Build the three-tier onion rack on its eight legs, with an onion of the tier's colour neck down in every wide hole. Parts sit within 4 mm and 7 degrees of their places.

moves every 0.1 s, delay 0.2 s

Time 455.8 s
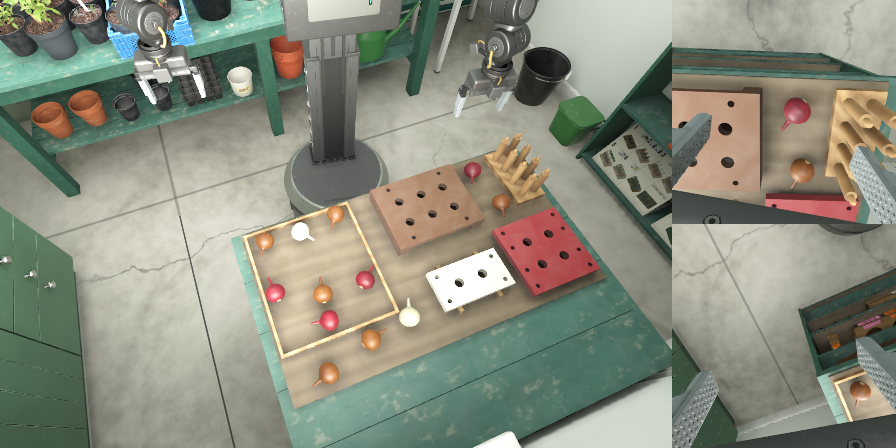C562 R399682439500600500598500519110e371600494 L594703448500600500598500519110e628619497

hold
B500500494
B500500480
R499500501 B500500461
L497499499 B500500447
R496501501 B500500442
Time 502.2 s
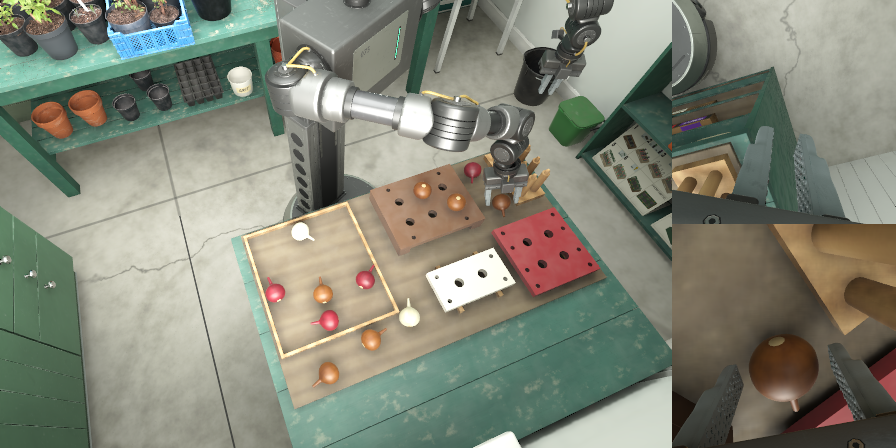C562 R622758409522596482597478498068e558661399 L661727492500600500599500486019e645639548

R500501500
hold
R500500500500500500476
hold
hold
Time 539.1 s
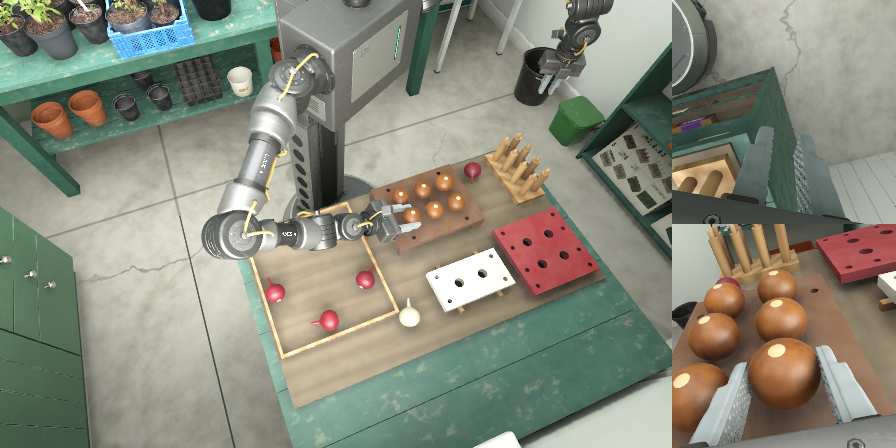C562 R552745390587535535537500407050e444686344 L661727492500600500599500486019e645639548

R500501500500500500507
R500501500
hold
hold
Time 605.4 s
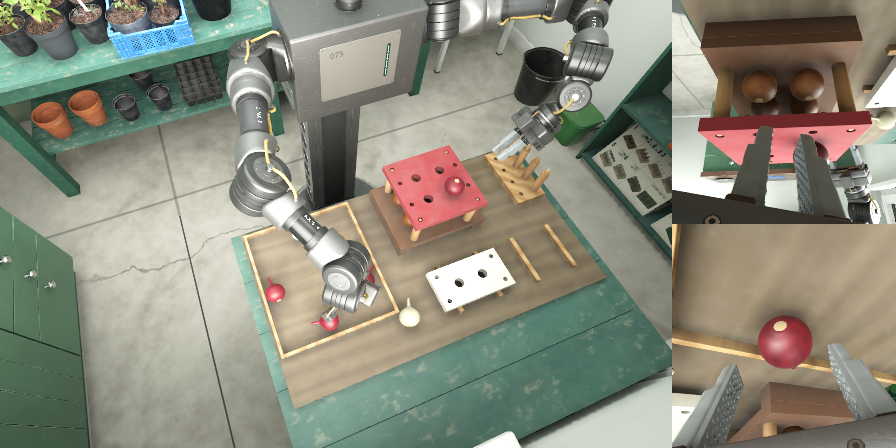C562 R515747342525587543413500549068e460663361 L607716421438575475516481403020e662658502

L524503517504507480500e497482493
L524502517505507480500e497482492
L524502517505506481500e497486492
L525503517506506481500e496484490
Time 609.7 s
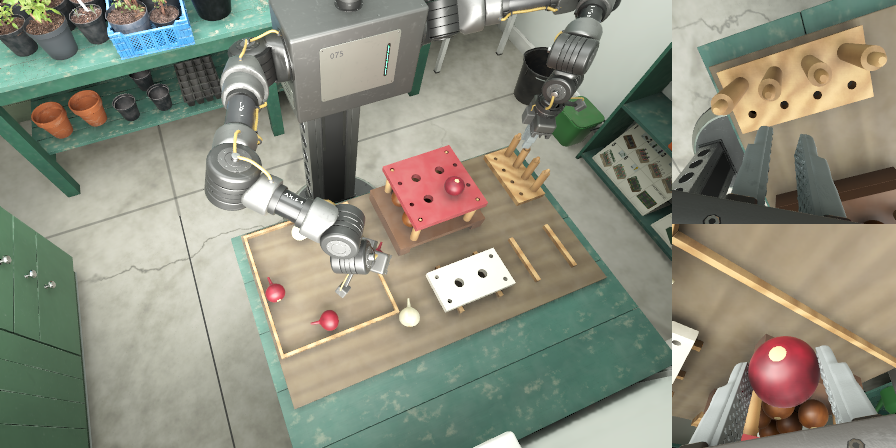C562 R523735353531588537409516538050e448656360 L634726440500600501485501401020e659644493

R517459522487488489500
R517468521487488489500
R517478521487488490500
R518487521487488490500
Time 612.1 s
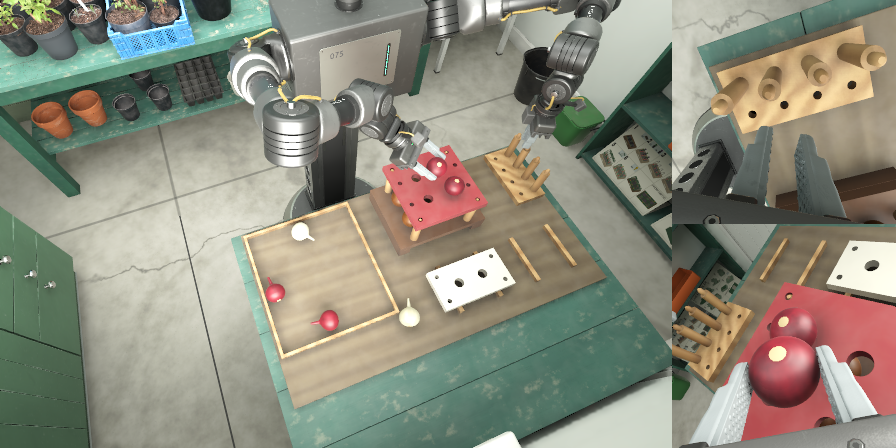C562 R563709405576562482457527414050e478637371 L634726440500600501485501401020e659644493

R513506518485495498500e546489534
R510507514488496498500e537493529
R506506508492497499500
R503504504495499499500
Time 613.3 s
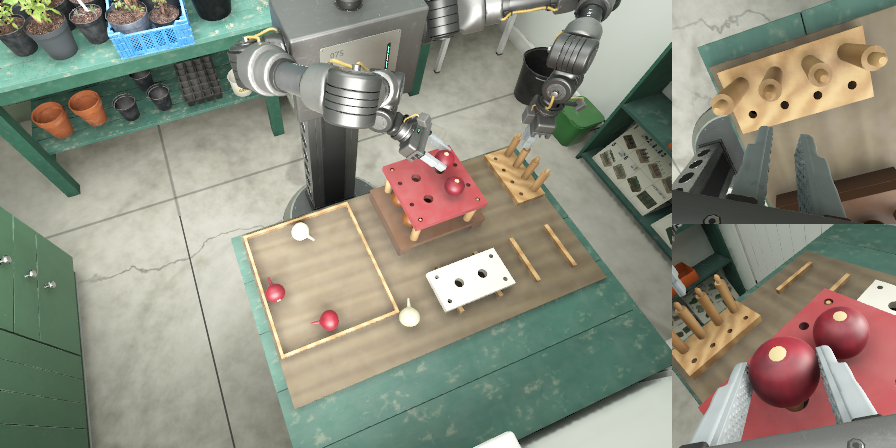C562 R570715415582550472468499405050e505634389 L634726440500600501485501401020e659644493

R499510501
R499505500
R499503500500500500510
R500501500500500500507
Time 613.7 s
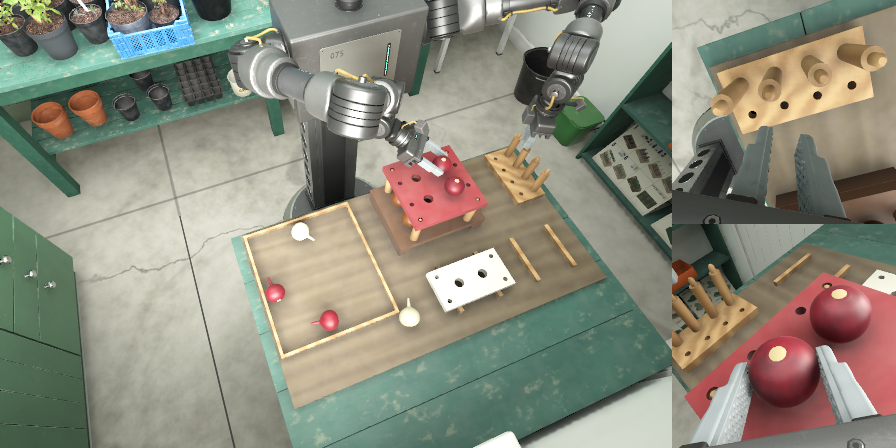C562 R570720415582550472468499405050e507639388 L634726440500600501485501401020e659644493

hold
hold
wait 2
R497495501
R495490501
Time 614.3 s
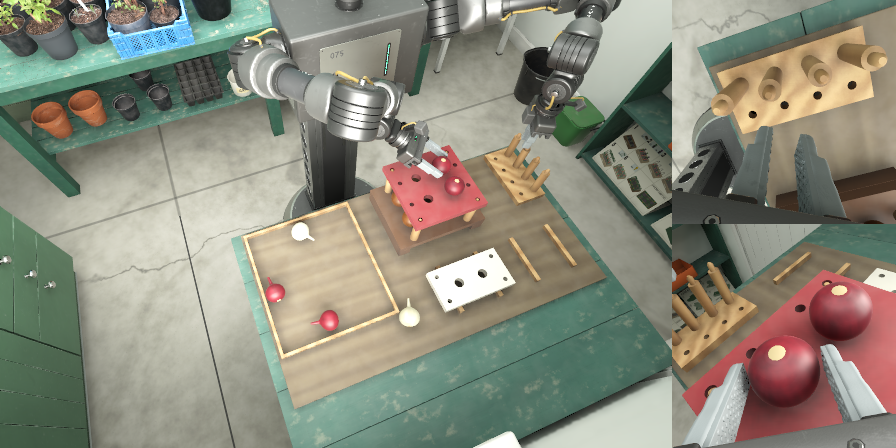C562 R570721415582551472468499405057e507640388 L634726440500600501485501401020e659644493

R490482501501500501500
R484478498502501502500
R478480492504501503500
R474486487506502504500
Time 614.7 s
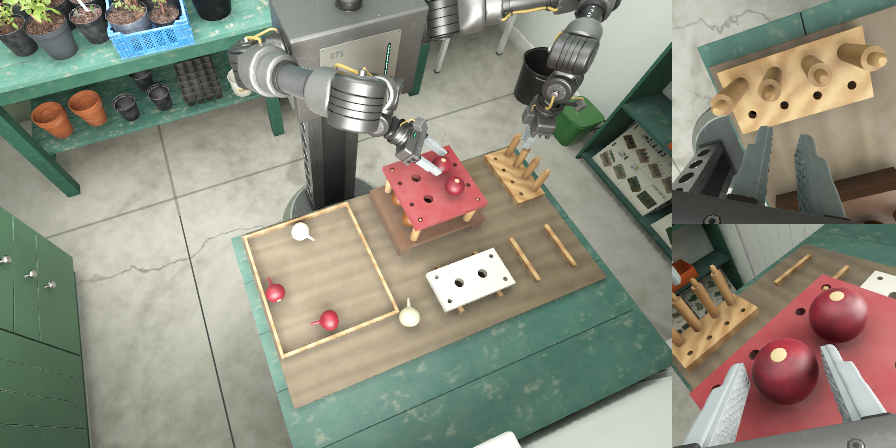C562 R568717416582551473468500405057e507635390 L634726440500600501485501401020e659644493

R470494480508503506500
R467500476509503507511e441505463
R466502474510503508500
R466502475510503508500
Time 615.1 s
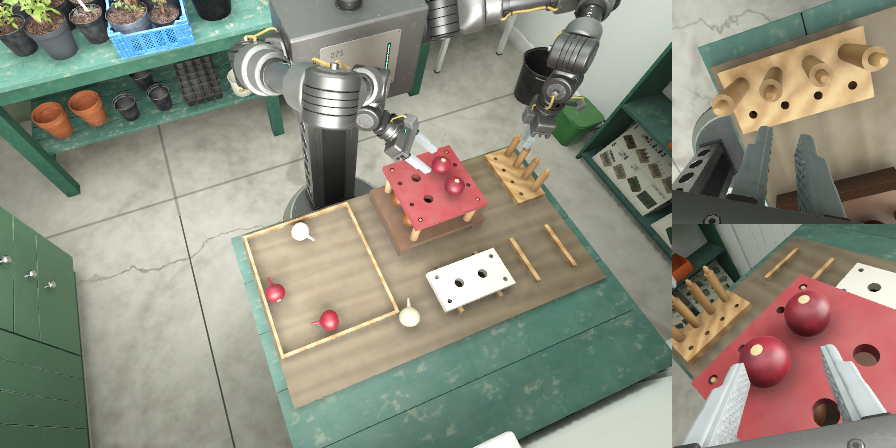C562 R559711411578557474466505406057e493629382 L634726441500600500485500401020e659644493

R466502475509504509500
R465502474509504509500
R466501475509505509500
R466502474509505508500
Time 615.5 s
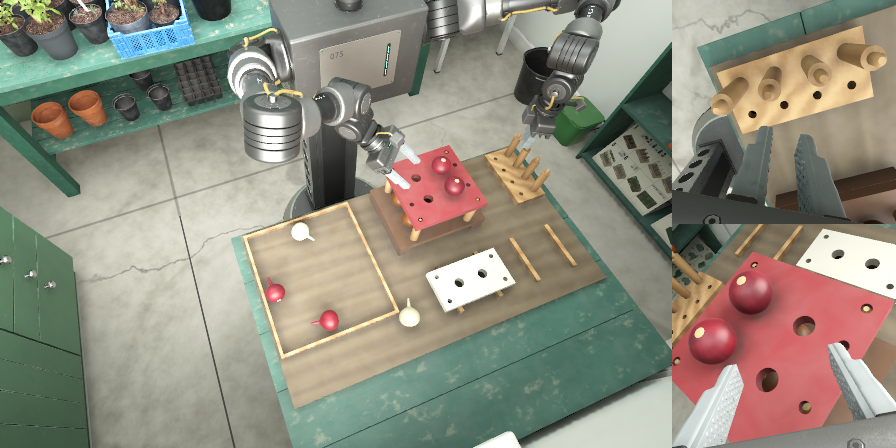C562 R545712401570569479460513409068e467633369 L634726440500600501485501401020e659645493

R466502474509505508500e449502498
R465502474509505509500
R465501474508505509500
R465501474508506509500
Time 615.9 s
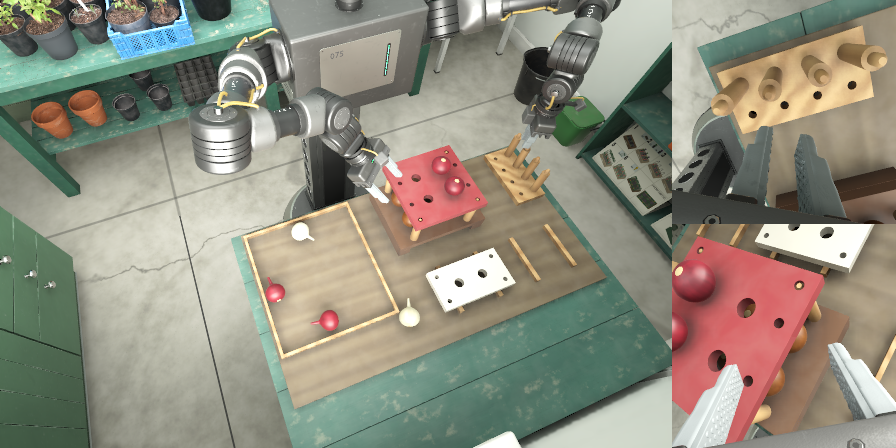C562 R533713392561577483454518413068e445635366 L634726440500600500485500401020e659645493

R465501474508506509500
R465502474508506510500
R465502474508506510500e474498507
R465501474507506510500e479495508
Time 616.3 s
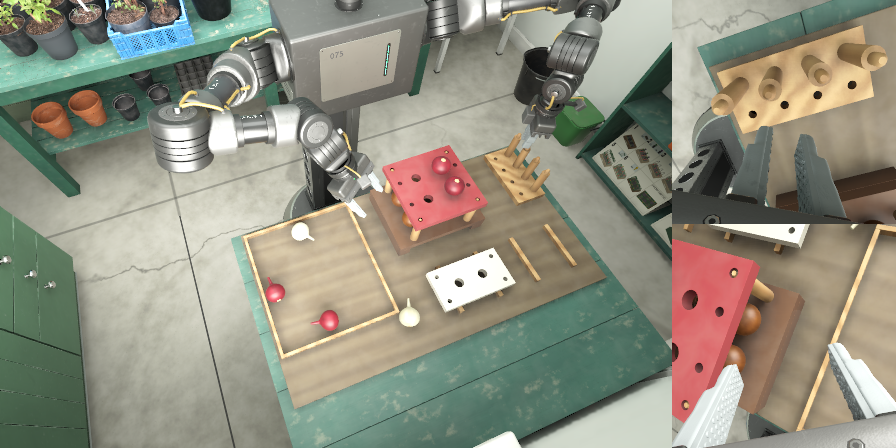C562 R520713382550586489445522419068e428636367 L634726440500600501485500401020e659644493

R465500475507506510500
R466501475507506510500
R465501474507506510500
R465501474506506510500
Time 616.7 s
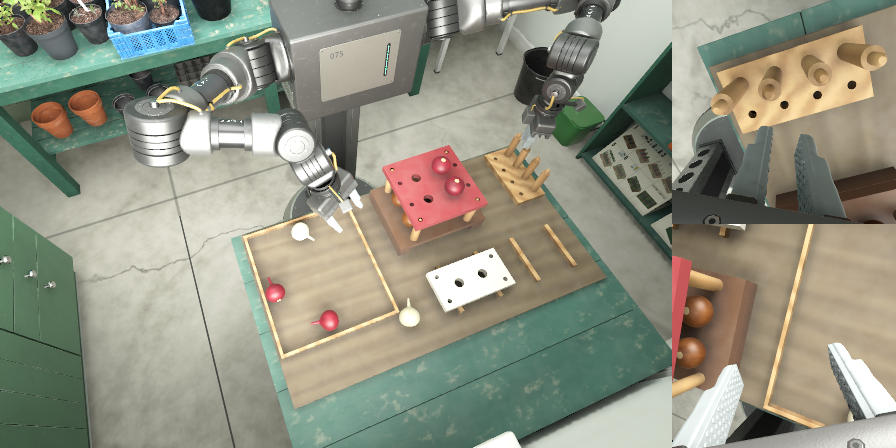C562 R504714370536593495435522427068e419635370 L634726440500600501485501401020e659644493

R465503475506506510500
R465506475506506510500
R465514475505506510500e501501499
R465523474505507511500
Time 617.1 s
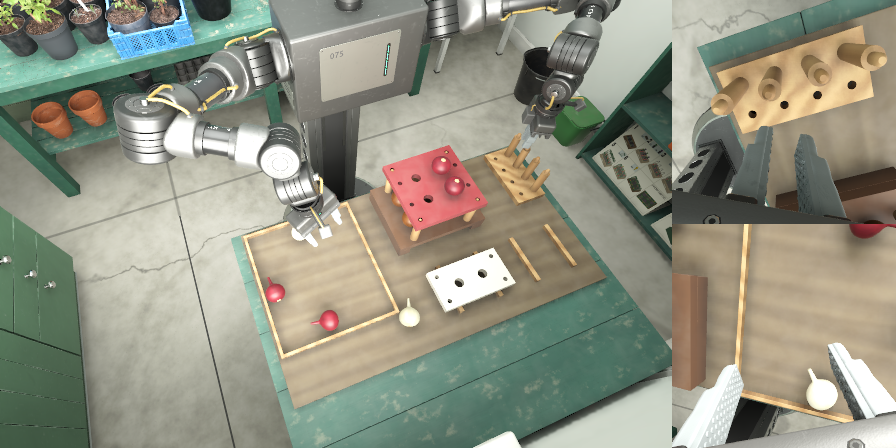C562 R490714360524597502426519435068e414635372 L634726440500600501485501401020e659644493

R465533474505507511500
R465539474505507511500
R465543474504506511500
R465544475504506510500
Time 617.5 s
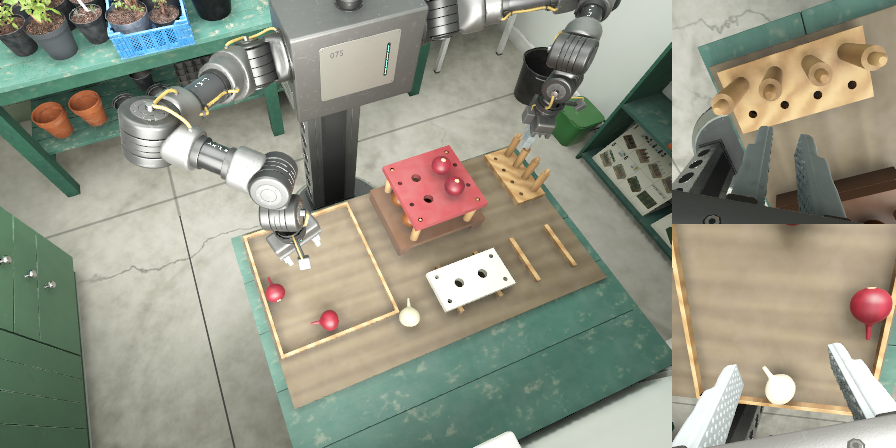C562 R476723350510599508419513443068e416638370 L634726441500600500485500401020e659644493

R469540478503505509500
R474533482502505508500
R483522487501503506500
R489514492501502504500
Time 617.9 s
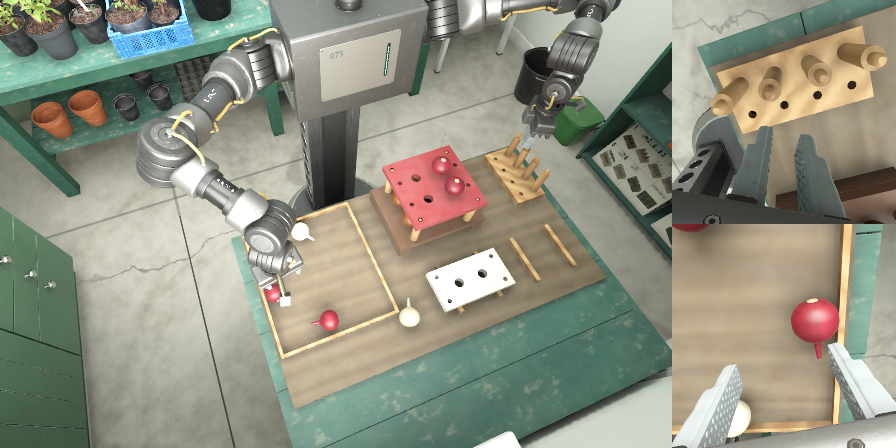C562 R463739340498599514413505451068e420647366 L634726440500600501485501401020e659644493

R495506496
hold
hold
hold
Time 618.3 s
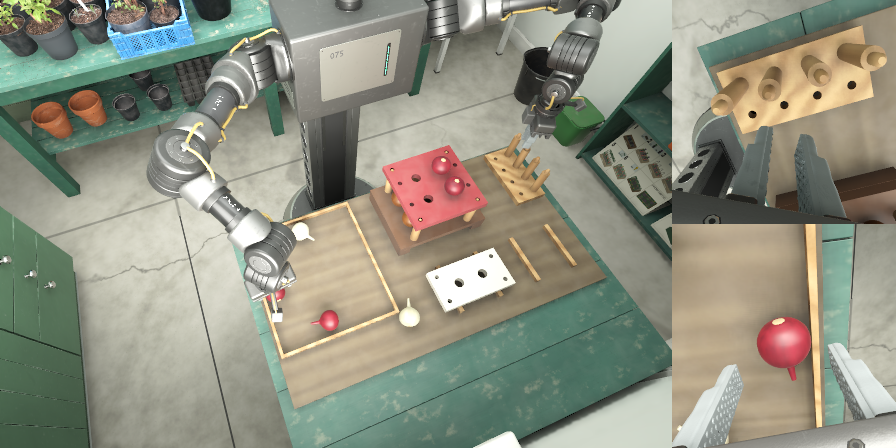C562 R458746336492598516411501454068e424651364 L634726440500600501485501401020e659644493

R501508501
R500516502499501500500
R499522503e501510498
R499523503
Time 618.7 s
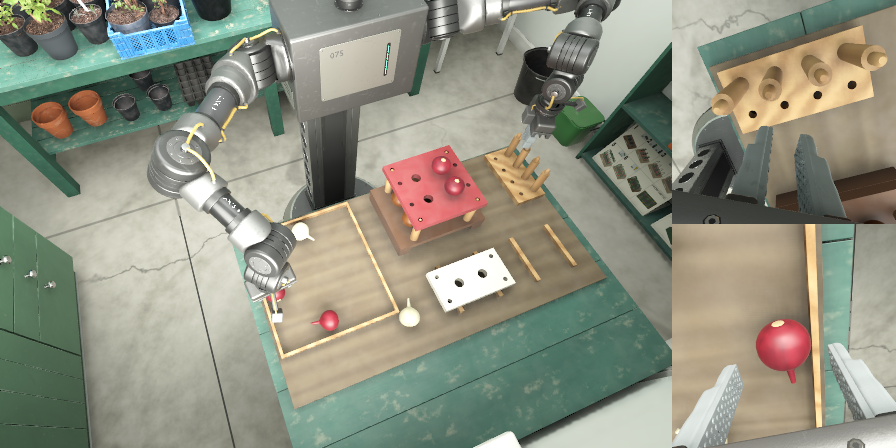C562 R458748336492598516411500454068e424651364 L634726441500600501485501401020e659644493

R499520503
R499516503
R499511502
R499506501
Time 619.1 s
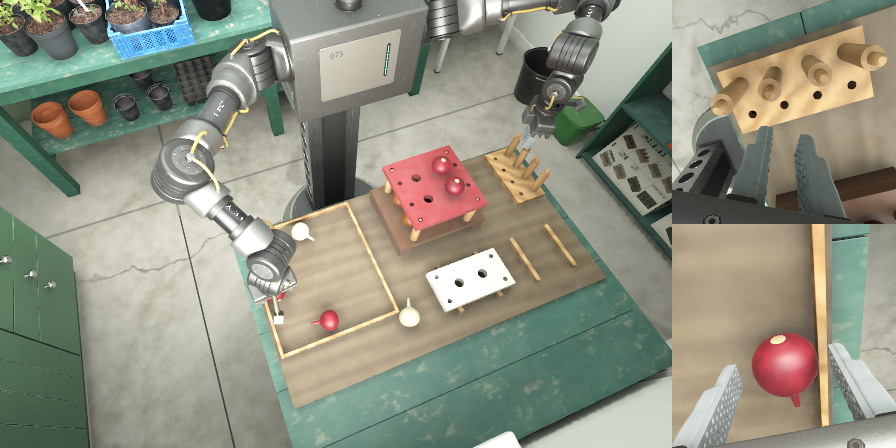C562 R457756337492599515411500454068e424656363 L634726440500600501485501401020e659644493

R500503500e498505500
R500501500e498504500
hold
R500499500500500501476
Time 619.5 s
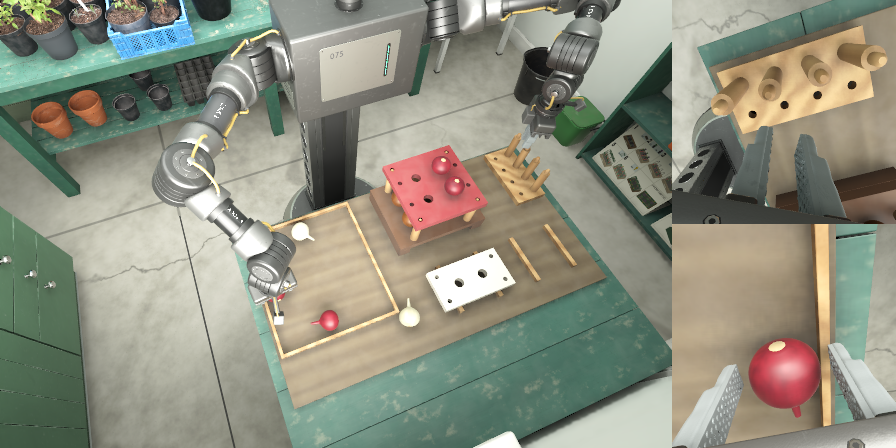C562 R457759338492599515411500454068e424658363 L634726440500600501485501401020e659645493

hold
R500500500500500500500
hold
hold
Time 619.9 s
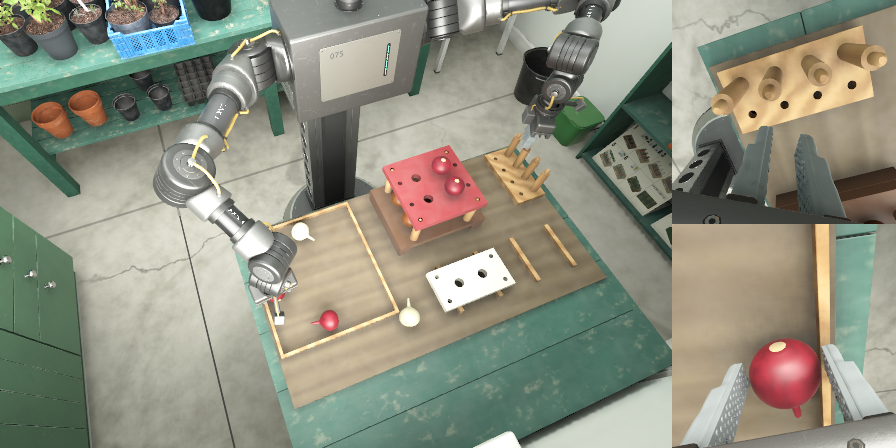C562 R457759337491598515411499454052e424658363 L634726440500600501485501401020e659644493

hold
R500499500500500500493
R500495501500500500504
R500490501
R503480503500499499500
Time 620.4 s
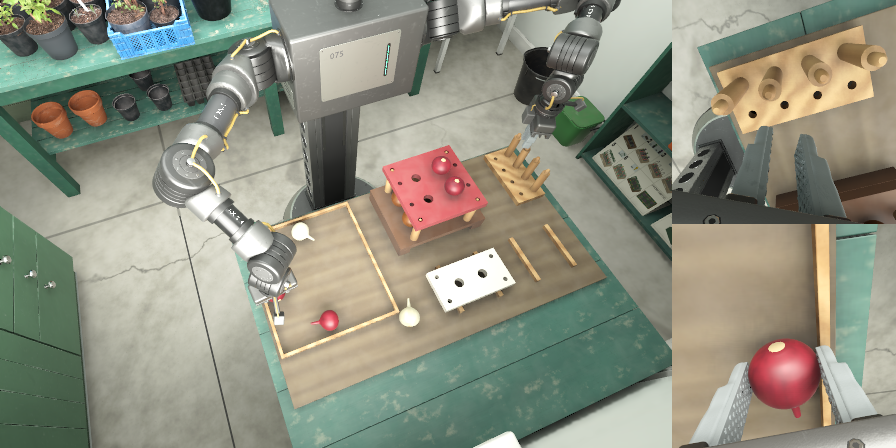C562 R457759337492599515411500454050e424658363 L634726440500600501485501401020e659644493

R507470506501497497500
R514460510502494493500
R520453515503492490500
R526451519503490488500
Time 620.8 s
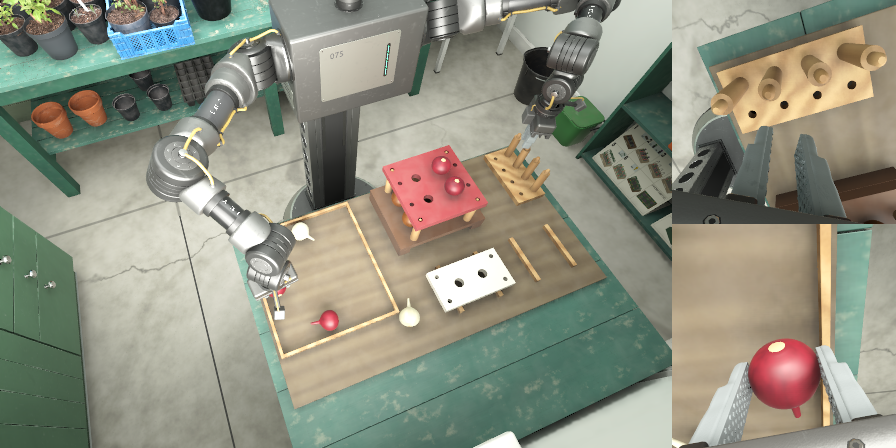C562 R459750339494599515412502452050e422654364 L634726440500600501485501401020e659644493

R530450522503489486500
R532450523503488485500
R532452524502488485500
R532457524502488484500e488484510
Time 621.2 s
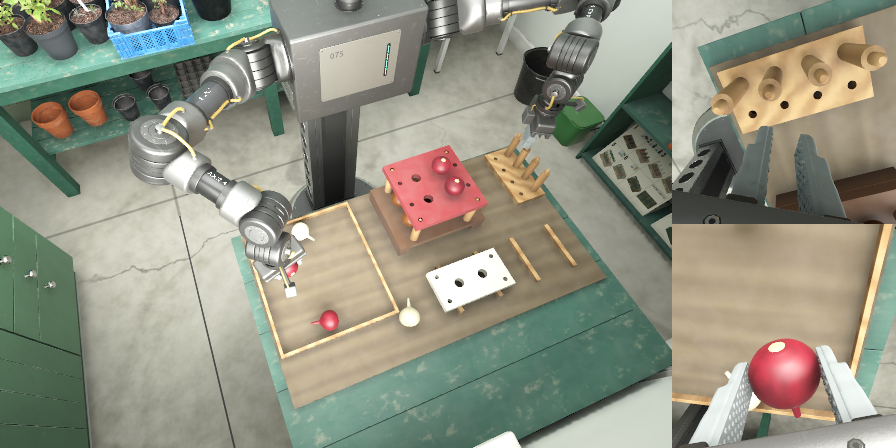C562 R470730347509598519422518441050e416645368 L634726440500600501485501401020e659644493

R532466524501488484500
R532477523501489484500
R532487523500489484500
R532494522499489483500
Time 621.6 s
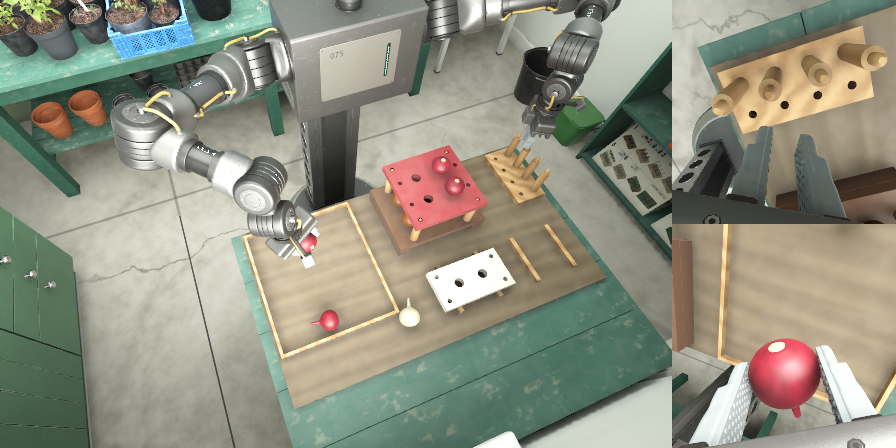C562 R482715356525594523438534429050e411639371 L634726441500600501485501401020e659644493

R532497523499489483500
R532498523498490483500
R532498523498490483500
R532499523497490483500
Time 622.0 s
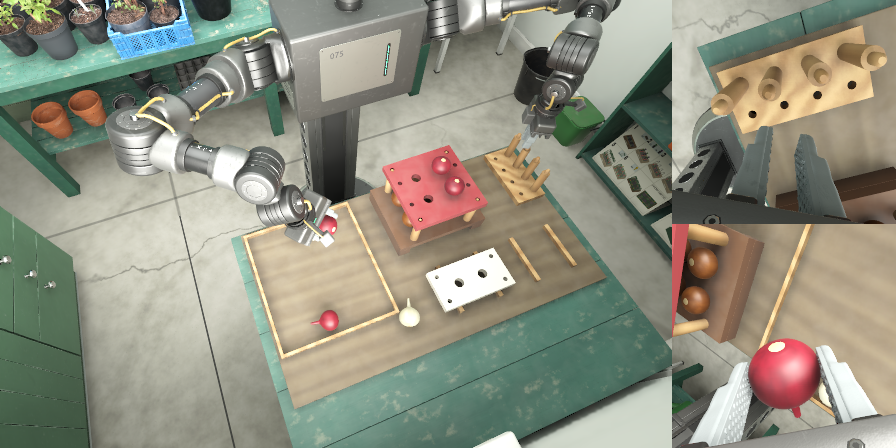C562 R495712365541587527458545421050e408643372 L634726440500600501485501401020e659644493

R532499523497490483500e499514497
R531499523496491483500
R531498523496491483500
R531497523496492483500
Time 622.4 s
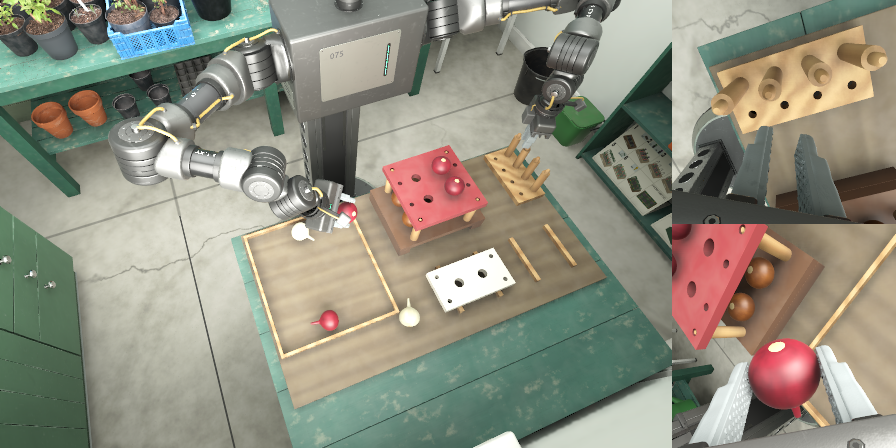C562 R507711374556577531480548415050e407649370 L634726440500600501485501401020e659644493

R532497522495492482500
R532498523495493482500
R531498523494493482500
R531498523494493482500
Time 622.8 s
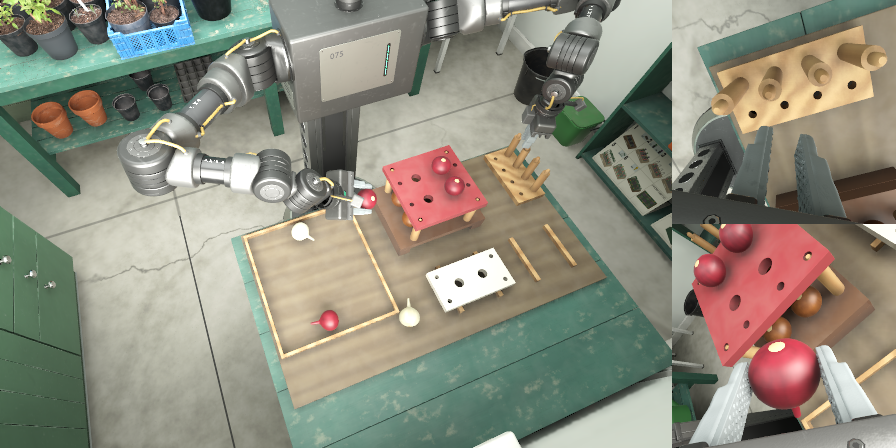C562 R519710383569565533501544410050e408656368 L634726440500600501485501401020e659645493

R530497522493494483500e514520493
R531498523493495483500e518521493
R531497523493495482500e518523493 Le500501499
R530497523493495482500
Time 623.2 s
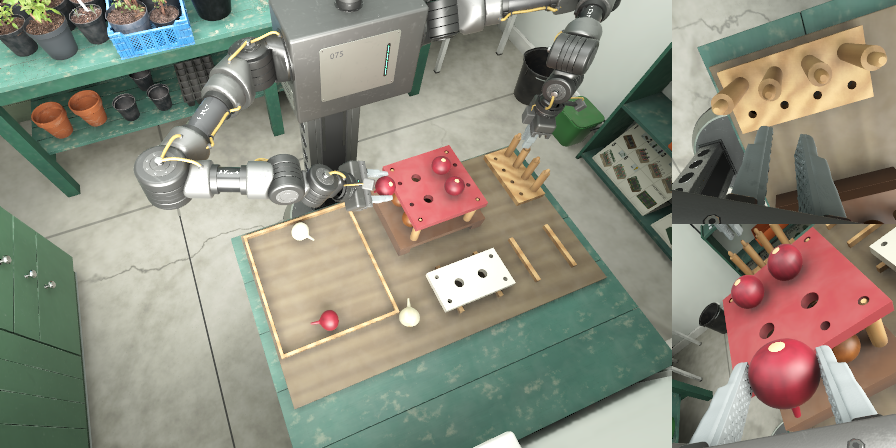C562 R531709392579550535519534408050e413664366 L634726440500600501485501401020e659644493

R529497522492496482500
R529499522492497483500
R528500522493497483500
R525503520493498485500
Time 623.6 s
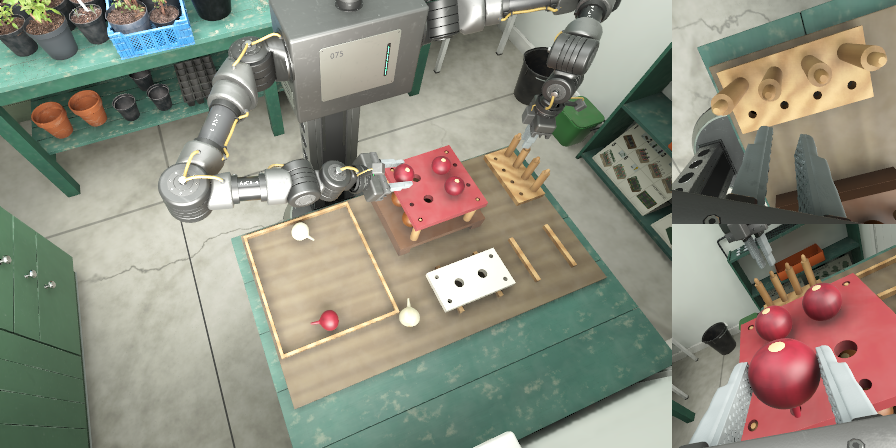C562 R544708402587534536531518407050e421674363 L634726440500600501485501401020e659645493

R521506516494498487500
R514506511496499491500
R509504507498499494500
R504502504499500497500
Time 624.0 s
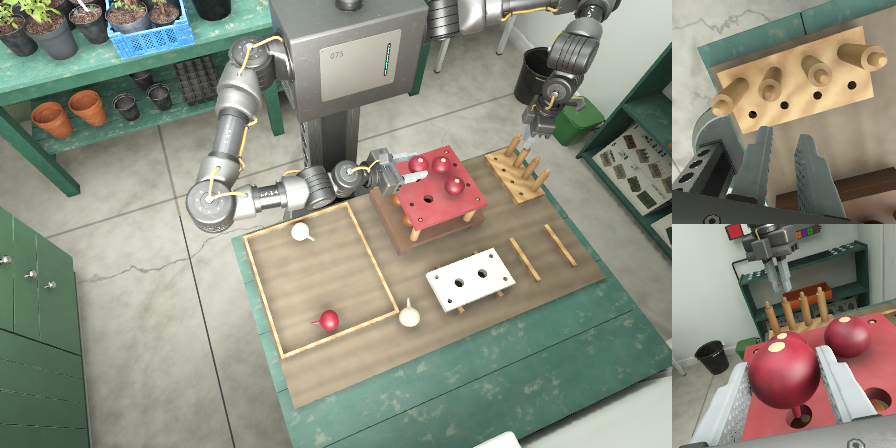C562 R552710408591521536536504407050e430687363 L634726440500600501485501401020e659645493

Re501499499
hold
hold
hold
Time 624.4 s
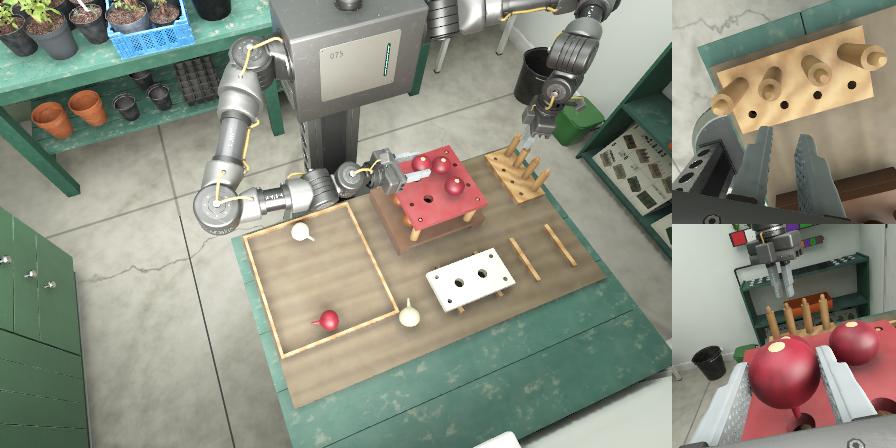C562 R555711410592517536536500407050e432692363 L634726440500600501485501401020e659645493

R499508500
R497515499499500501500
R497520499
R498518500
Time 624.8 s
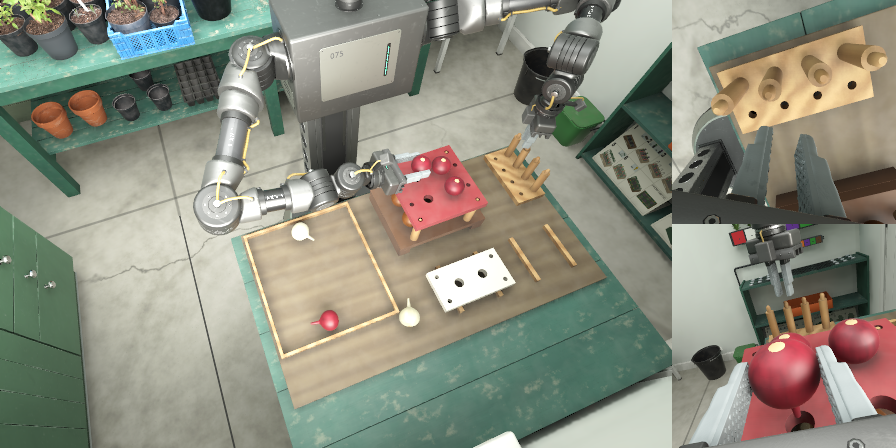C562 R555711410592517536537500407050e432692363 L634726440500600501485501401020e659645493

R499516500
R500511500
R500506500
R500502501500499500510
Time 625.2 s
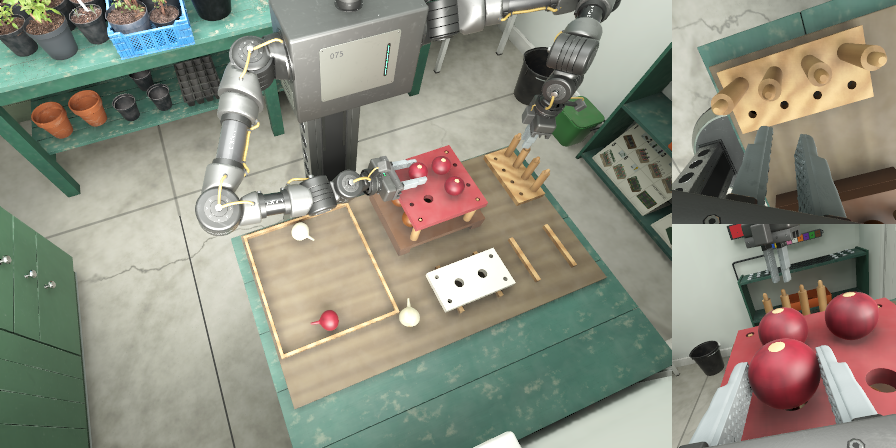C562 R554719410592518536536500407050e431696364 L634726440500600501485501401020e659645493

R500502500500499501507
hold
hold
hold
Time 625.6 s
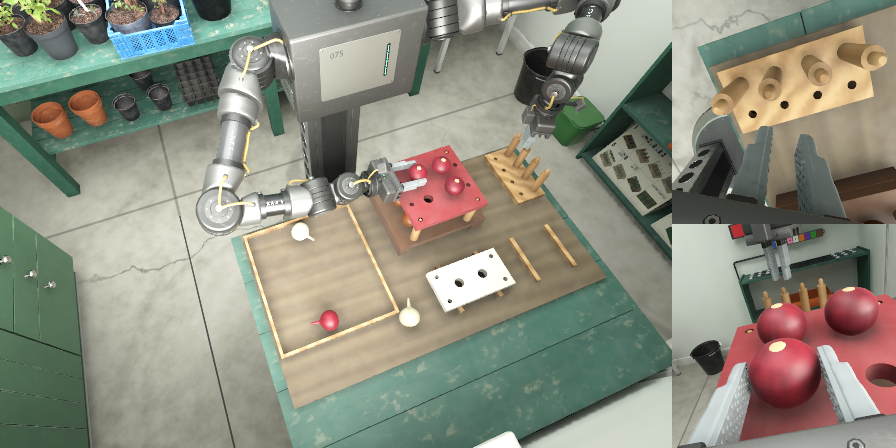C562 R554720410591518537537500407059e431697365 L634726440500600501485501401020e659645493

hold
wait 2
R494496498499500501500
R487491495499500503500
R475484489498500507500
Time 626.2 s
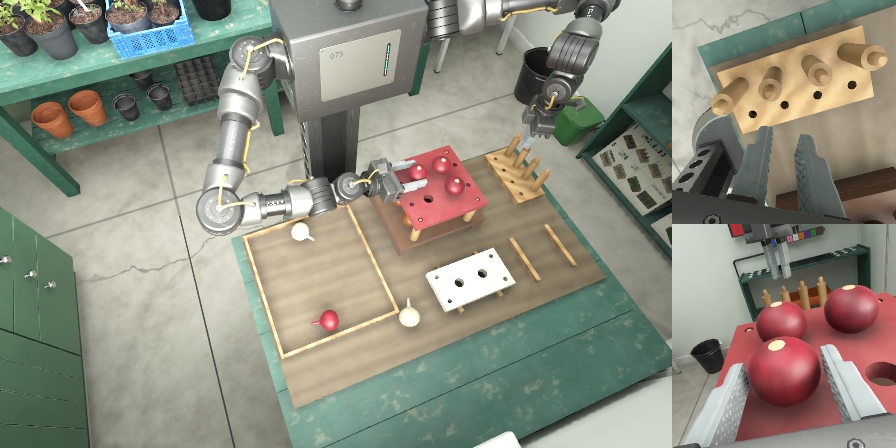C562 R554720410591518537537500407057e431697365 L634726440500600501485501401020e659645493

R465480483498500510500
R459482479497501513500e464448501
R457488476496501516511
R460496475496500517500
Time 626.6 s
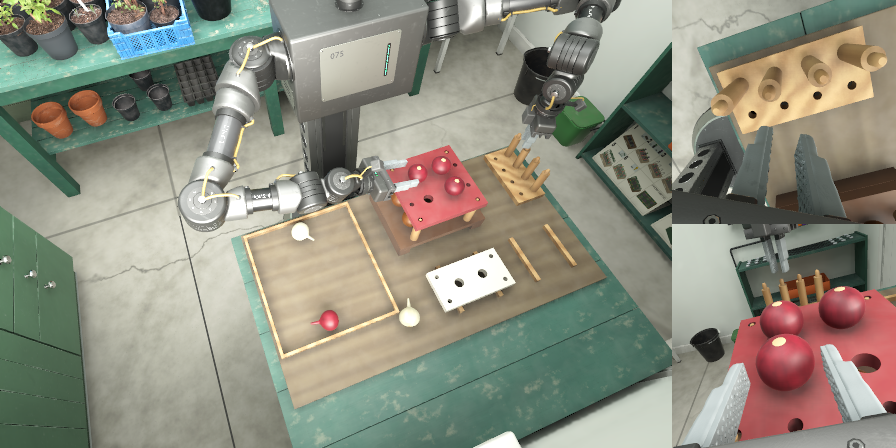C562 R545715406589527536537501407057e423687364 L634726440500600501485501401020e659645493

R463501474496500518500 L500500500
R465504472496501518500
R467504471495501518500
R469504471495501518500e495467506
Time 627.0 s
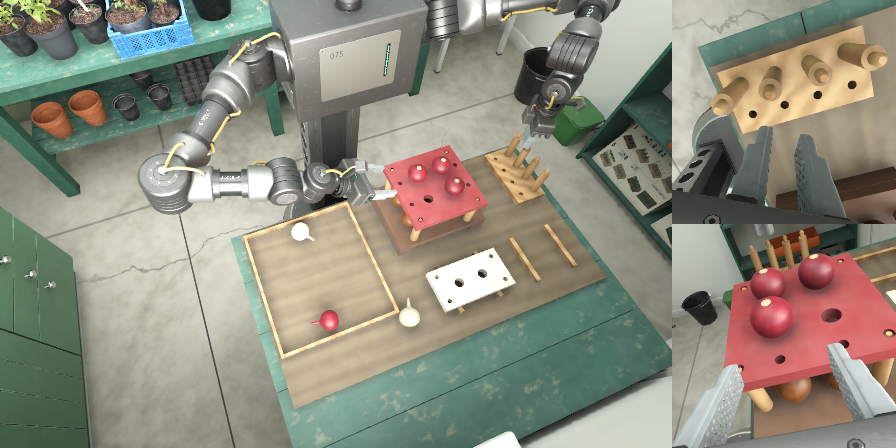C562 R529713396582547533536504407068e411669366 L634726441500600501485501401020e659645493

R471504470495501518500
R473504468495501518500
R474504467495501518500
R476503465495501518500
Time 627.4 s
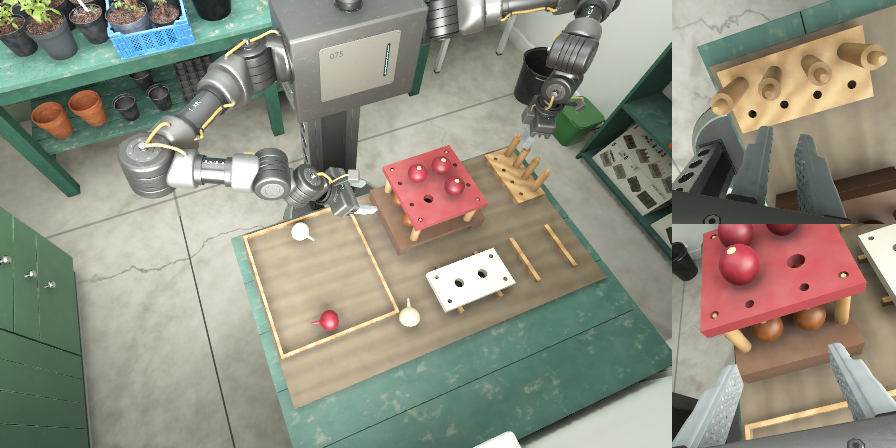C562 R517714385569567528533506406068e407657369 L634726440500600501485501401020e659645493

R477503464495502518500
R480503464495502518500
R482503463494502518500
R484504462494501518500e532474497
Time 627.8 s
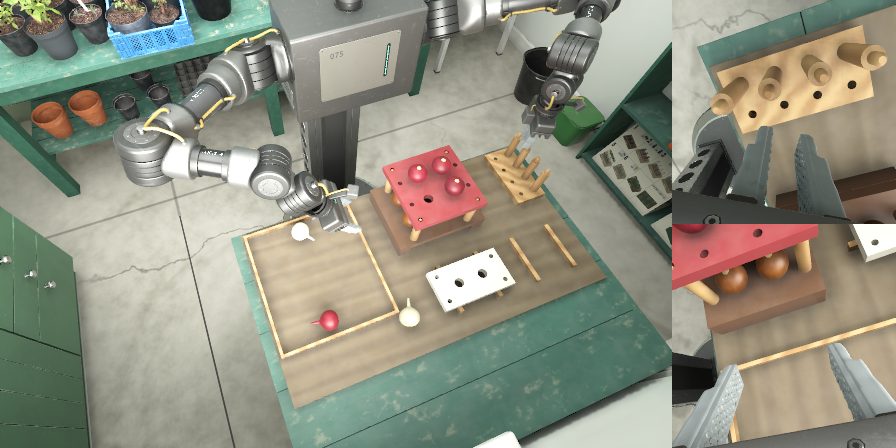C562 R507715371552583522529507405068e410648369 L634726440500600501485501401020e659645493

R485506461494501518500
R487512459494502518500
R489519458494502518500
R491529457494502518500
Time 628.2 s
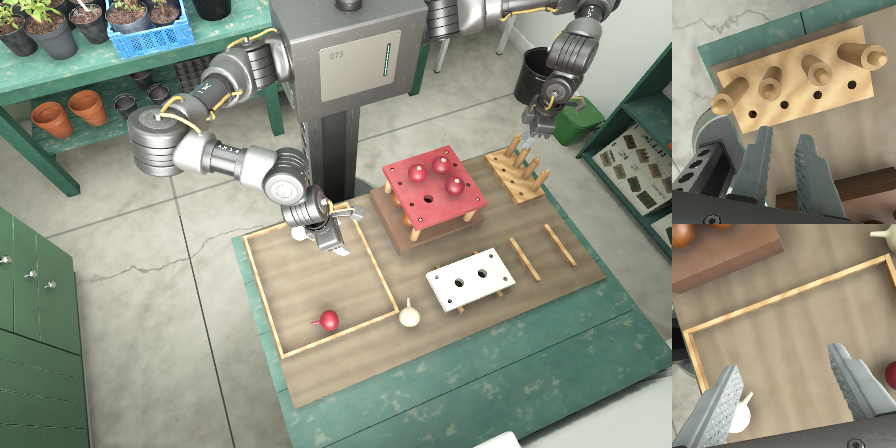C562 R500717356531594515526507404068e421639368 L634726440500600501485501401020e659645493

R492538456493502518500
R494543456493502517500
R496544456493501517500
R499540460494501515500
